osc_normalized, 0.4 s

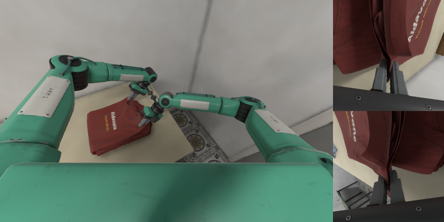R 424 141 925, -33 68 -66, 30 -59 -75, 7. L 615 242 926, -34 68 -65, -29 58 76, 7. Base. Head 0 55. Camera 129 1 1485, 57 0 -82, 0 -100 0

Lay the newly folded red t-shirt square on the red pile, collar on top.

[0.038, -0.071, -0.122, 0.091, 0.049, 0.002, 1.00, 0.038, -0.072, -0.118, 0.092, 0.038, -0.008, 1.00, 0.000, 0.000, 0.000, 0.000, 0.000]
